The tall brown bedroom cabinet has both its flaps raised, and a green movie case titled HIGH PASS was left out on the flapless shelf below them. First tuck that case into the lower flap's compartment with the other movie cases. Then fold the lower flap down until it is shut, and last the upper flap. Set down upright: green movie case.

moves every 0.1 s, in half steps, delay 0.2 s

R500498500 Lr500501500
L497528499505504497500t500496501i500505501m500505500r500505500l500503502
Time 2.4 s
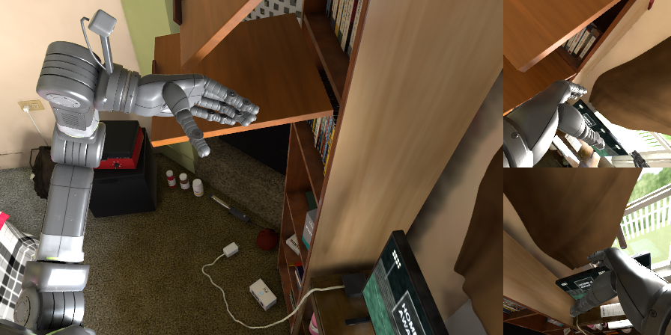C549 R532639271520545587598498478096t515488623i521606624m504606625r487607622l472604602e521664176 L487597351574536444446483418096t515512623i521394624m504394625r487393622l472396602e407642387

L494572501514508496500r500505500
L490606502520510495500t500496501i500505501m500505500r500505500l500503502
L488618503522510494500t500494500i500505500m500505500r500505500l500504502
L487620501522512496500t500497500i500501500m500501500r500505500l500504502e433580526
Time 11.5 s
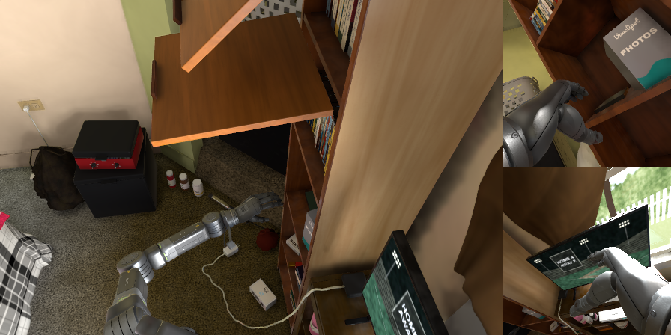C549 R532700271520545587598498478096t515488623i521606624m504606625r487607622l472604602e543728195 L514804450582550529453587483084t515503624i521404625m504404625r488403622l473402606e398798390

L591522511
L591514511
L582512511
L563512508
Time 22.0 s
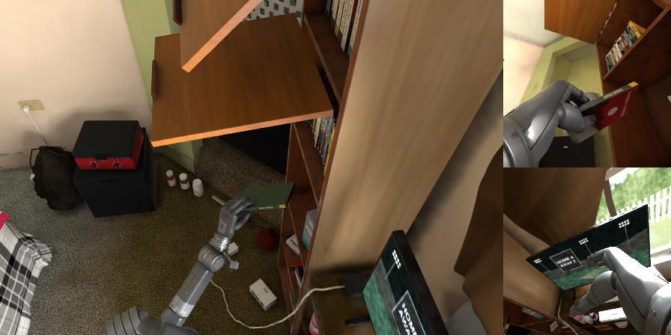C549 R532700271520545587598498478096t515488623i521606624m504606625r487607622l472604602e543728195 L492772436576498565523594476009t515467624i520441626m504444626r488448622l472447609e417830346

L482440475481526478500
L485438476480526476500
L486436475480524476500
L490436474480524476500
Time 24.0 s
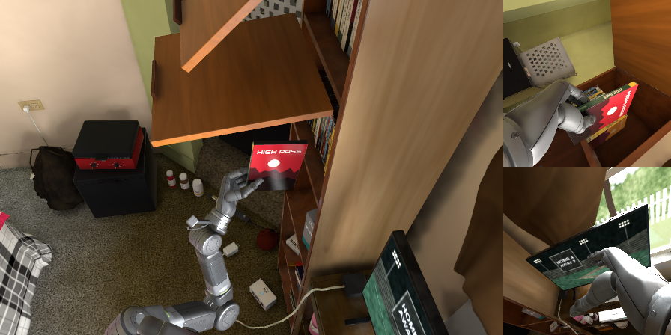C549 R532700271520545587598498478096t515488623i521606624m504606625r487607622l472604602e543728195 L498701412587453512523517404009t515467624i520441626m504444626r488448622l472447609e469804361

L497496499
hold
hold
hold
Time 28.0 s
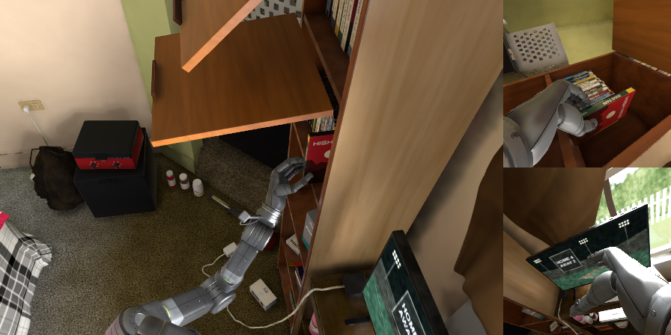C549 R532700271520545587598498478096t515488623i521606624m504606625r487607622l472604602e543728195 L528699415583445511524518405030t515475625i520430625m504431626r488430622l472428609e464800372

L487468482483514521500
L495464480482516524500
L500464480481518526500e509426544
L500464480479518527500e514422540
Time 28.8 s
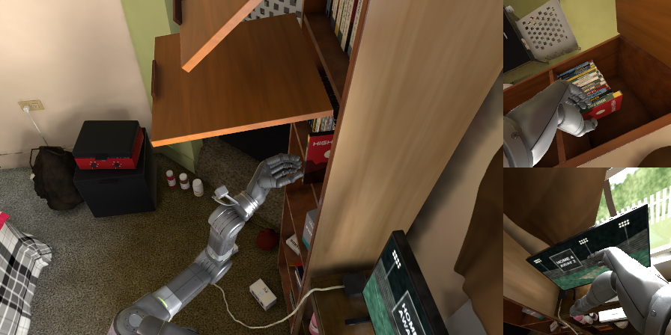C549 R532700271520545587598498478096t515488623i521606624m504606625r487607622l472604602e543728195 L522689408595471503504501400030t515475625i520430625m504431626r488430622l472428609e463781388

L497498499500500500500
hold
L500498500
L513498500
L529498502498500501500
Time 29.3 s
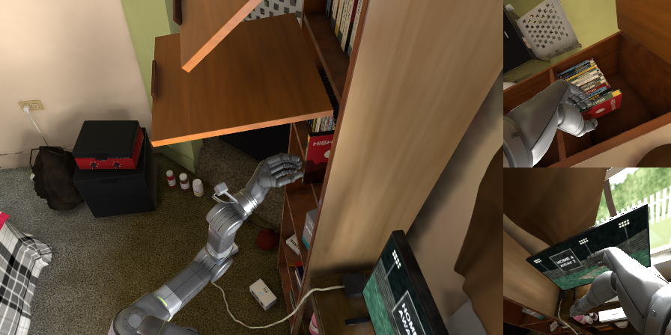C549 R532700271520545587598498478096t515488623i521606624m504606625r487607622l472604602e543728195 L522689408596472503503501400030t515475625i520430625m504431626r488430622l472428609e463779388

L539498504
L542496505
L542496505
L542496505
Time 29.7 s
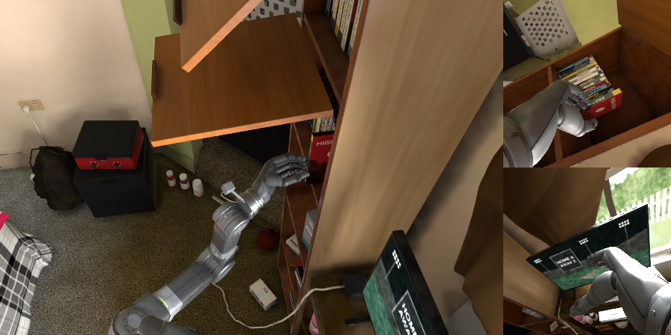C549 R532700271520545587598498478096t515488623i521606624m504606625r487607622l472604602e543728195 L527689408596473503503500400030t515475625i520430625m504431626r488430622l472428609e465779387

L537498505
L533498505e510494493
L528498503e506494495
L521498503e506496495
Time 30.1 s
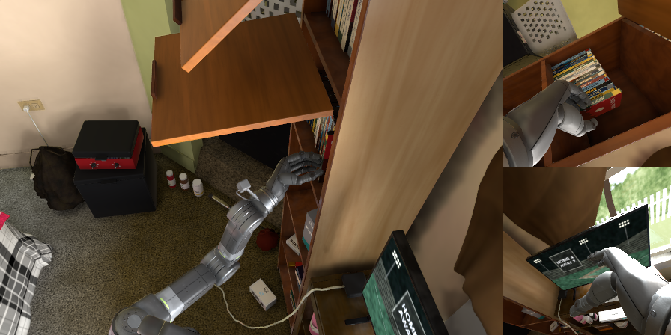C549 R532700271520545587598498478096t515488623i521606624m504606625r487607622l472604602e543728195 L536689410596473503503500400030t515475625i520430625m504431626r488430622l472428609e469777384

L512498501e506498495
L498498501e502502499
L474498496e492506506
L453498493e483510512
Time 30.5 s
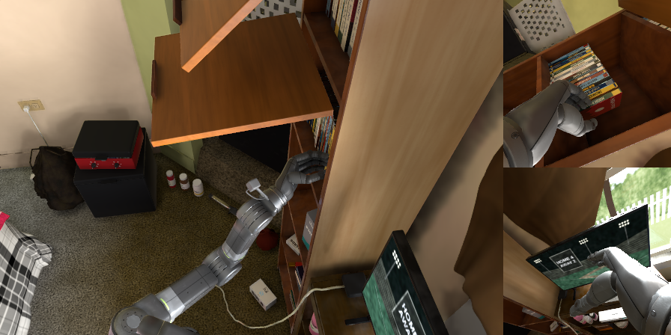C549 R532700271520545587598498478096t515488623i521606624m504606625r487607622l472604602e543728195 L541689410596473503503500400030t515475625i520430625m504431626r488430622l472428609e470776383

L460498494e486508508
Le495502503
hold
hold
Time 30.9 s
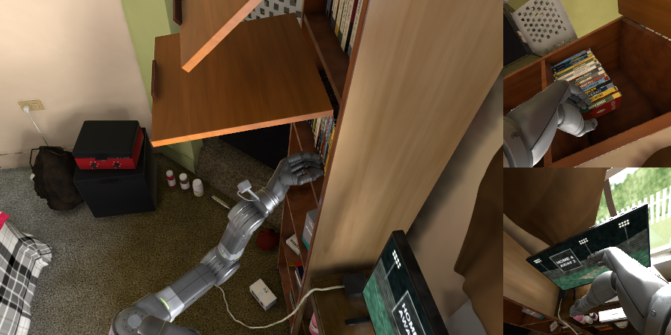C549 R532700271520545587598498478096t515488623i521606624m504606625r487607622l472604602e543728195 L535689409596473503503500400030t515475625i520430625m504431626r488430622l472428609e468778385

hold
L455494499503500501500t500505500i501496501m500495500r500495499l500495500
L415490497506500504500t500511500i501490501m500489500r500490499l501492500
L395482497514502507500t500516500i500485500m500485500r500488500l500486500e443498544
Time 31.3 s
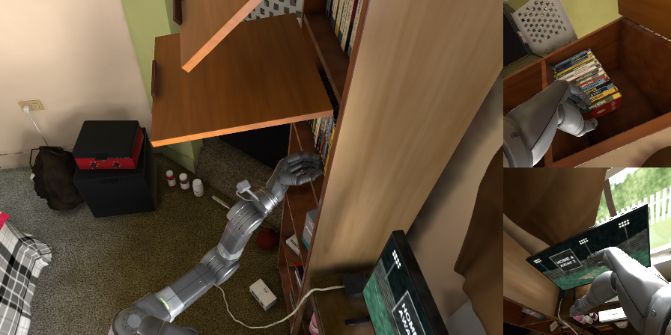C549 R533701271520545587598498478096t515488623i521606624m504606625r487607622l472604602e543728195 L535689409596473503503500400030t515475625i520430625m504431626r488430622l472428609e468778385

L403476496520502511500t500517500i500483500m500484500r500485501l500486500e437488549
L412468496526504514500t500518499i500483499m500483499r500482500l500486498e434478548
L418464494531504514500t500518499i500483499m500483499r500482500l500488496e433470546
L418462494534504517500t500516498i500488499m500484500r500486499l500490495
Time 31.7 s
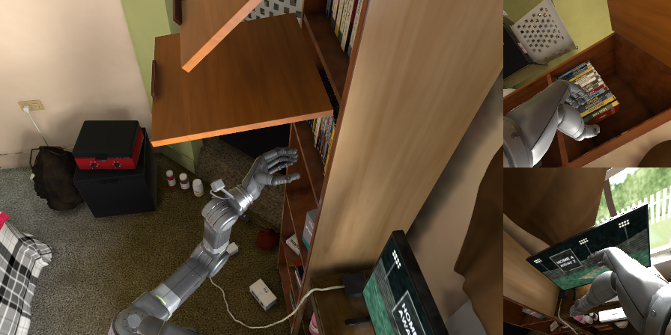C549 R532700271520545587598498478096t515488623i521606624m504606625r487607622l472604602e543728195 L518686409597477500502508400061t515491625i521415626m504415626r488416622l472413609e459777392

L419464491533502518500l500493496
L415460488533502518500i500496499r500494500l499493496
L414460485533502518500l499494497
L414462485533502520500r500498500
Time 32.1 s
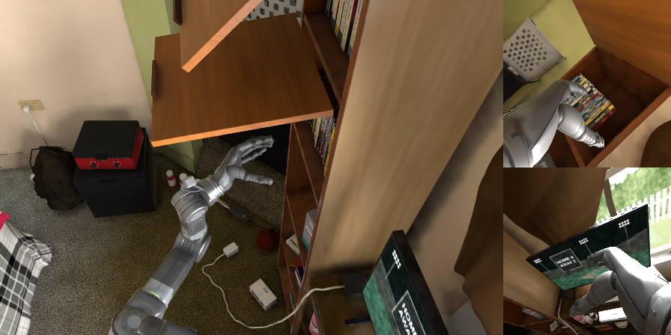C549 R532700271520545587598498478096t515488623i521606624m504606625r487607622l472604602e543728195 L502680408599489494498530405096t515511623i521397625m504395626r487397622l473402605e445770401

L409462484533502520500
L408464481532502521500
L404464478532500521500
L400464473532500521500
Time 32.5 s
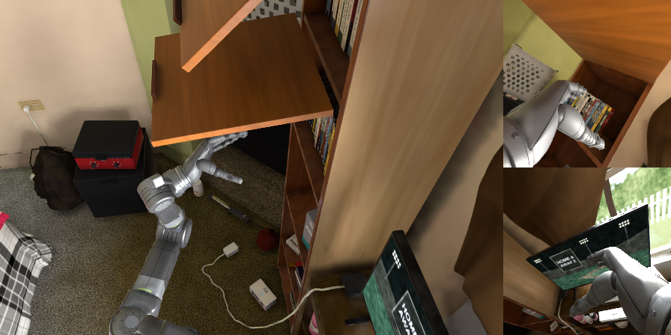C549 R532700271520545587598498478096t515488623i521606624m504606625r487607622l472604602e543728195 L485673405600504492491550414096t515512623i521395624m504394626r487393622l472396602e432761407

L397466472532500521500
L394470471533500518500
L393472472533500518500
L393474472532500516500
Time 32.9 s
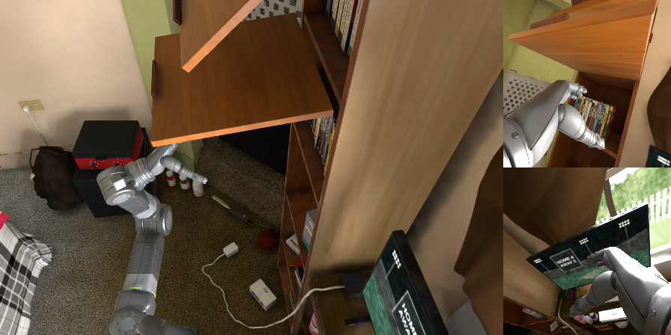C549 R532700271520545587598498478096t515488623i521606624m504606625r487607622l472604602e543728195 L465667401598520495483566427096t515512623i521395624m504394626r487393622l472396602e418750408

L393474472534502515500
L401472475535502510500
L410466477536504507500
L430458482537504505500
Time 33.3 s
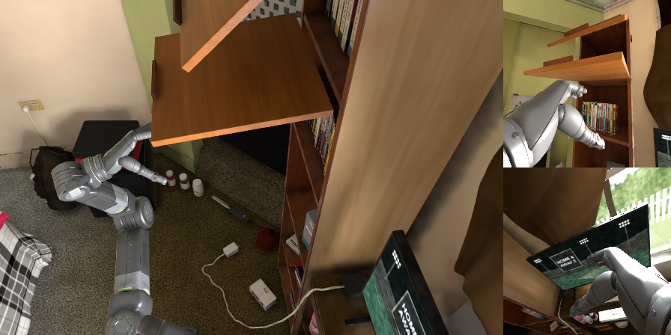C549 R532700272520545587598498478096t515488623i521606624m504606625r487607622l472604602e543728195 L444663396595531500475578443096t515512623i521395624m504394626r487393622l472396602e405741407

L446448483537506505500
L466436485536506506500
L482430484532508507500
L494430483530506513500
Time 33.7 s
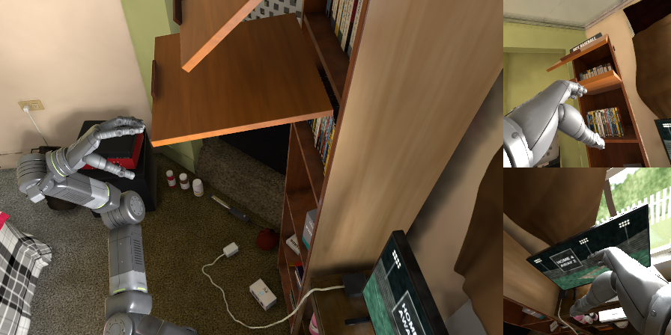C549 R532700272520545587598498478096t515488623i521606624m504606625r487607622l472604602e543728195 L429656393594535506470589465096t515512623i521395624m504394626r487393622l472396602e402730404

L504436480526506519500
L522448481520504519500
L540460486515502517500
L566476496508500514500
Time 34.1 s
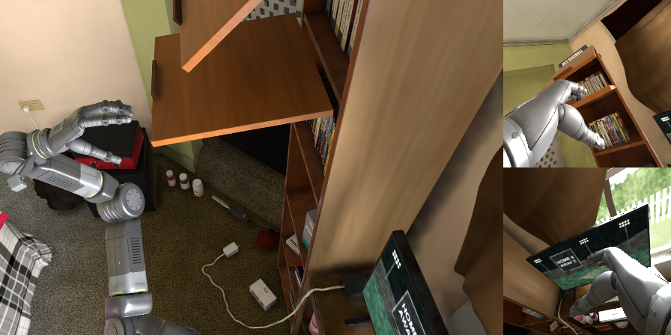C549 R532700272520545587598498478096t515488623i521606624m504606625r487607622l472604602e543728195 L427643391591541509460591486096t515512623i521395624m504394626r487393622l472396602e406713398

L579488503504500509500
L557496505
L523498503
hold
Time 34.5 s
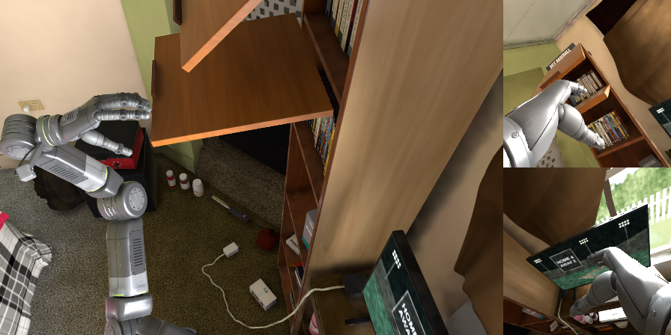C549 R532700271520545587598498478096t515488623i521606624m504606625r487607622l472604602e543728195 L438638390586550511451587493096t515512623i521395624m504394626r487393622l472396602e412705395

hold
hold
hold
L501498497
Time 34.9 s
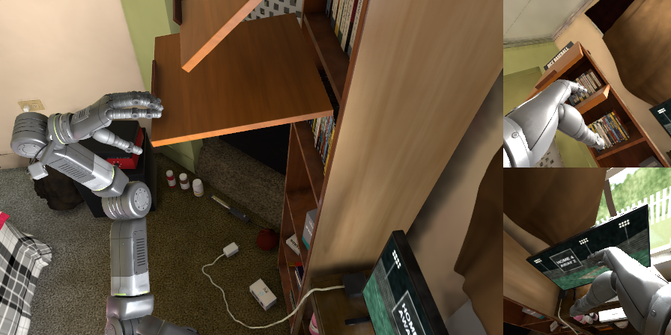C549 R532700271520545587598498478096t515488623i521606624m504606625r487607622l472604602e543728195 L441638390586550512451587493096t515512623i521395624m504394626r487393622l472396602e413706395

L500498496
hold
hold
hold
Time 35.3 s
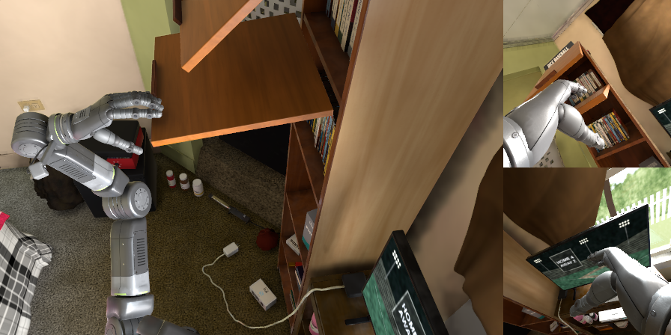C549 R532700272520545587598498478096t515488623i521606624m504606625r487607622l472604602e543728195 L442638390586550511451587493096t515512623i521395624m504394626r487393622l472396602e413706395

hold
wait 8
L507520497
L514546498502500499500
L518570501
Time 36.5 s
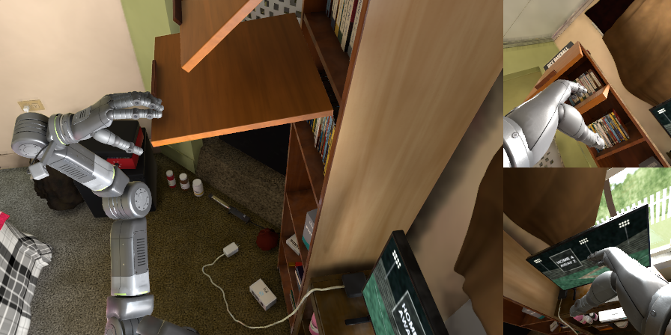C549 R532700272520545587598498478096t515488623i521606624m504606625r487607622l472604602e543728195 L442638390586550511451587493096t515512623i521395624m504394626r487393622l472396602e413706395

L517580503500502496500
L521592503500502496500
L526598504501502493500e451624533
Re500498500 L529592502e452618520
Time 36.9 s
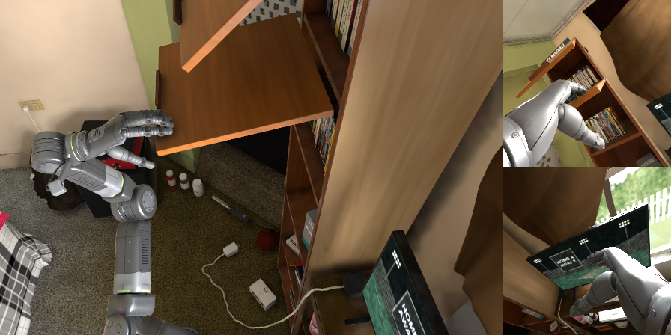C549 R532700271520545587598498478096t515488623i521606624m504606625r487607622l472604602e543728195 L446652390587547512453588494096t515512623i521394624m504393625r487393622l472396602e413719402

L531584501500502496500e493600514
L538578500500502496500m500502500e548588513
L551586505500502496500e572594509
L557592509500502496500m501503500e565604499
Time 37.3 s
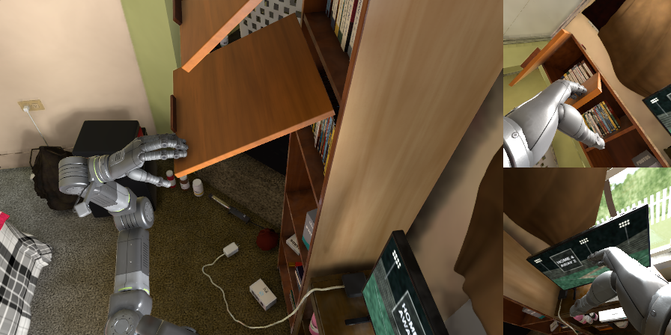C549 R532700272520545587598498478096t515488623i521606624m504606625r487607622l472604602e543728195 L451670391590543511457590495096t515512623i521394624m504392625r487393622l472396602e407742407

L564594510500502496500i500502500
L569588510500502496500
L575582510500502496500i500503501
L578576511500502496500i500504501m500503501
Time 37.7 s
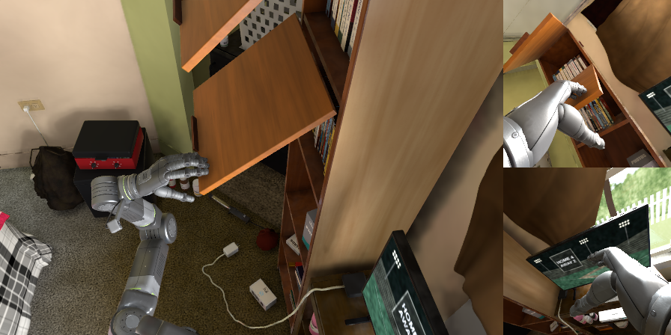C549 R532700272520545587598498478096t515488623i521606624m504606625r487607622l472604602e543728195 L463688393592538511462592495096t515512623i521394624m505392625r487393622l472396602e421762407

L584572510502500495500i499505502m499504501
L589566512502500495500i499506502e557588447
L594560512500502496500i499507502e554578444
L597554515501502497500i500507502e548566443
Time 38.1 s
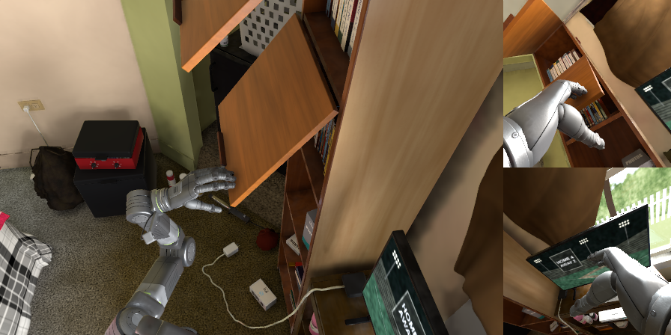C549 R532700271520545587598498478096t515488623i521606624m504606625r487607622l472604602e543728195 L479703395594534510467594496096t515512623i521397625m504392625r487393622l472396602e434783400

L602548515500502496500i500506501m500505501e544556442
L604542516500502496500i500505501e543546445
L608536514500502496500e542534452
L606530515501502497500i500501500e541522459
